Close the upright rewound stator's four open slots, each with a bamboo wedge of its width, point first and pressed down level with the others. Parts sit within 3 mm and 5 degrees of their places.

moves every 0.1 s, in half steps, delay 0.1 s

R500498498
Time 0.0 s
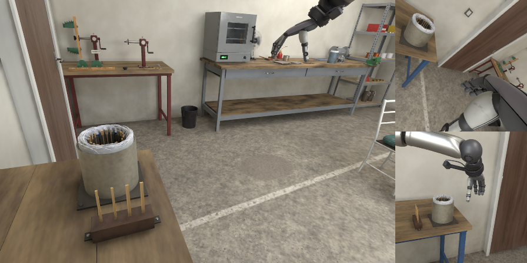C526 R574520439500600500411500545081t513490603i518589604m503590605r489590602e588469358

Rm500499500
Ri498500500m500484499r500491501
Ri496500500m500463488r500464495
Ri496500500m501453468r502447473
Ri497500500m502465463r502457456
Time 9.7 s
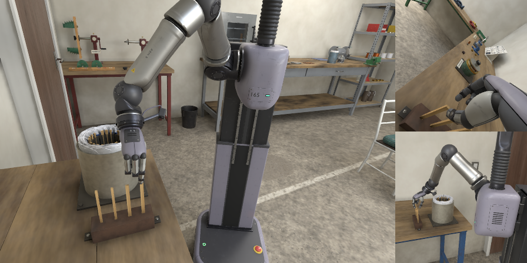C526 R470584361502600493529493405010t513523605i513556606m505537563r492534556e503488412

Rr500500499
R502500502t500506500i500495500m500500499
R502516502500502500500
R502530502i501494500
R502532502t500505500i501494500
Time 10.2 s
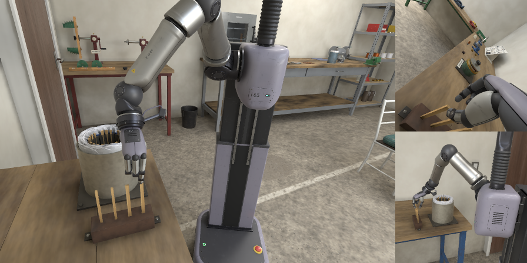C526 R470584361502600493529493404006t513526605i513553606m505537562r492534555e502488412

R502524500t500505500i501494500
Rt500505500i501494500
Rt500505499i501494499
R502500502t500502499i500497499
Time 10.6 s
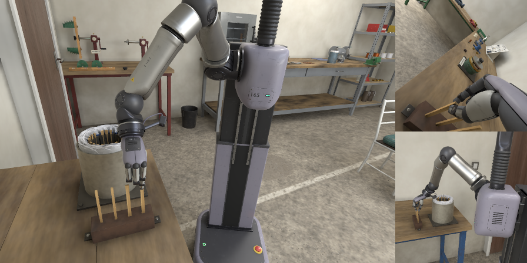C526 R470589361502600494528493404000t513531605i514546606m505537562r492534555e501491410

Rt500506498i500494498m500500499
Rt501508497i501493497m500500497r500500497
hold
Rt501507498m500500497
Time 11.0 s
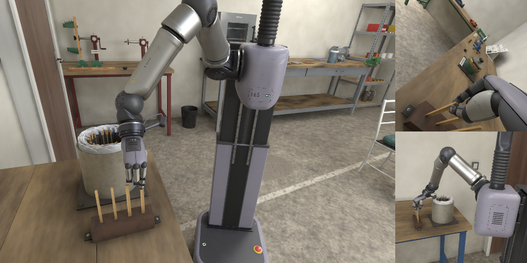C526 R470589361502600493528493404000t513532604i514545606m505537561r492534554e500491410

Rr500499499
hold
Ri501493498r500499499
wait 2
Rr500500499
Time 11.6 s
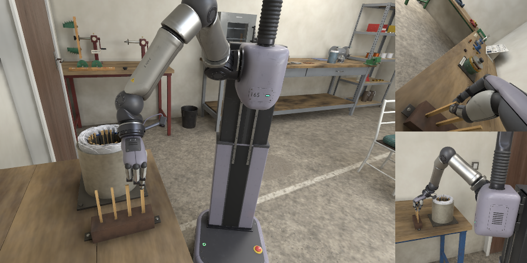C526 R470589361502600493528493404000t513533604i514545606m505537558r492533551e500491410

hold
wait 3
R502474502
R502448502
R504420502
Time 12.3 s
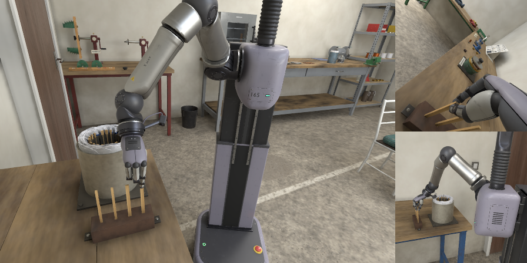C526 R470587361502600494528493404000t513533604i514545606m505537558r492533551e501490410

R504406502500496500500
R504390502500490500500
R502380502500486500500e531456538
R500374502500482500500e527460540
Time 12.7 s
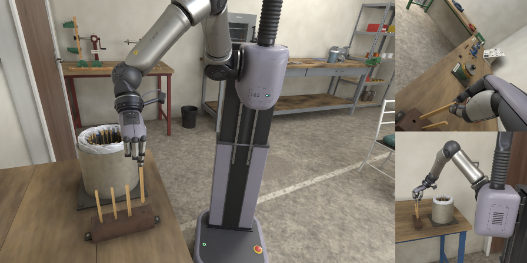C526 R471570361502600493532493405000t513533604i514545606m505537558r492533551e507483415

R498374504500482500500e521466537
R489378517500480500500
R474388534500480500500
R452414558500480500500
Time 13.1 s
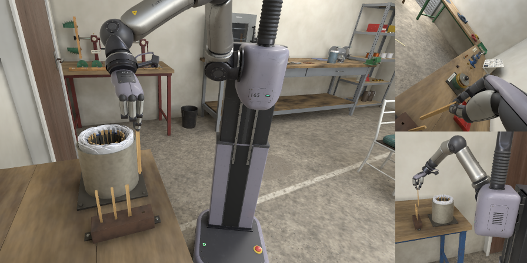C526 R469548362503600494543493410000t513533604i514545606m505537558r492533551e511476422

R433444575500482500500
R422472588500482500500
R418488592500480500500
R419496594500480500500
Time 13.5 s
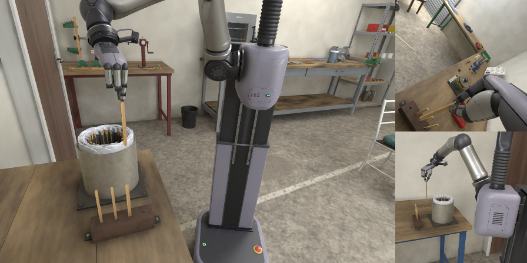C526 R457538375504600494553493415000t513533604i514545606m505537558r492533551e504473428

R419498594500480500500
R419500594500482500500e429522523
R419500594500480500500e429530521
R419500594500480500500e426534525
